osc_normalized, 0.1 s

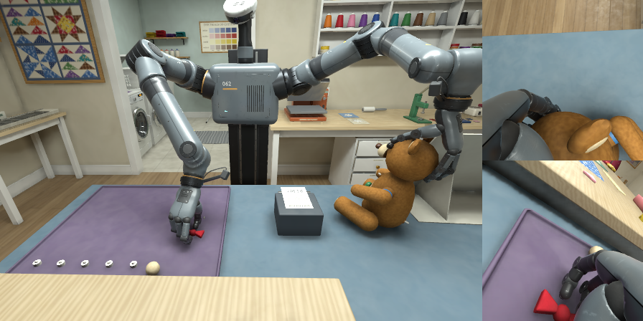R 608 -105 4, 1 0 -100, 98 -19 1, 18, tips 18 22 107, 26 69 109, 6 44 75, -13 40 66. L 512 473 217, -41 -44 -80, -53 -59 60, 96, tips 17 15 121, 29 -104 123, 6 -106 123, -17 -97 121. Base. Camera 1102 101 469, -90 -11 -42, -11 99 -2

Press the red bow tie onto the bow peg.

[0.001, -0.001, 0.048, 0.000, 0.000, 0.000, 0.75, 0.001, 0.022, -0.006, -0.004, -0.021, -0.010, 0.000, -0.002, -0.015, 0.000, 0.000, -0.013, 0.000, 0.000, 0.000, 0.000, 0.000, 0.000, -0.85, 0.000, 0.000, 0.000, 0.000, 0.000, 0.000, 0.000, 0.000, 0.000, 0.000, 0.000, 0.000, 0.000, 0.000, 0.000]
